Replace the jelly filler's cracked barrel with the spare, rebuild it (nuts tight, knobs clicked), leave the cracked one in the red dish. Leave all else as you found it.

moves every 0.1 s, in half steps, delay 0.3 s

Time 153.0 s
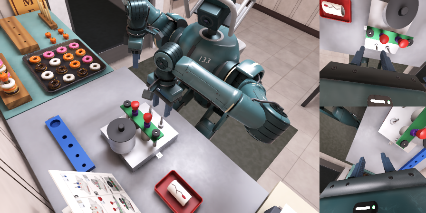C549 R486633423499600500494500400047e463581493 L517632364499600499434500575046e584597330

L584508487502500499500
L561518491
L534522495
L512518498
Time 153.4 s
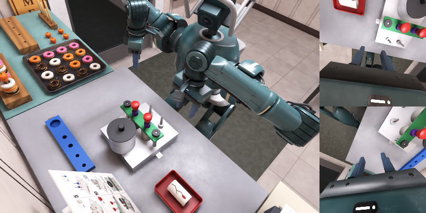C549 R486633423499600500494500400047e463581493 L536629360499600499434500575046e602601328

hold
hold
hold
hold
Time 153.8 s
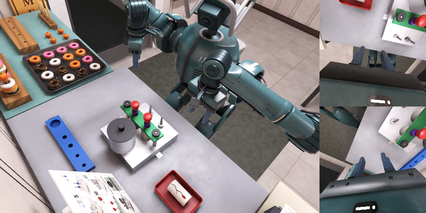C549 R486633423499600500494500400047e463581493 L543633359499600500434500575046e606604327

hold
hold
hold
hold
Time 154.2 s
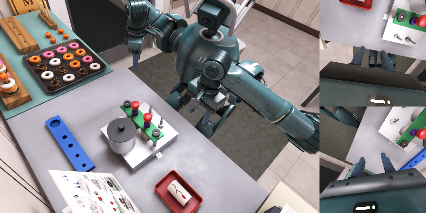C549 R486633423499600500494500400047e463581493 L543633359499600500434500575046e606604327

hold
hold
hold
hold
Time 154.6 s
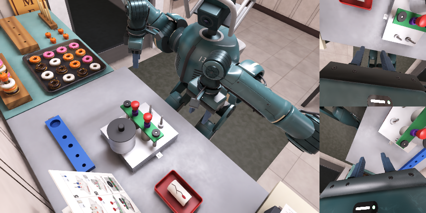C549 R486633423499600500494500400047e463581493 L543633359499600500434500575046e606604327

done
